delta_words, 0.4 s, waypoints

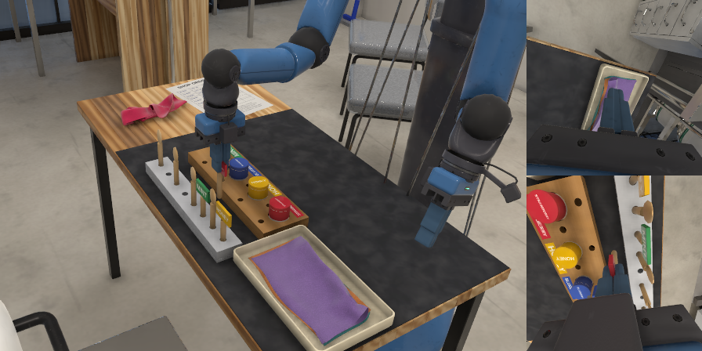R -58 656 1016, 0 100 0, -85 0 -53, 5. L 313 602 731, -30 91 -28, -68 -41 -61, 0. Base. Camera 790, 3 56 83, 100 -6 0

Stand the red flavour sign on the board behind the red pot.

R right 57 up 1 near 69 tipaway 0 close 1 L right 0 B500500500
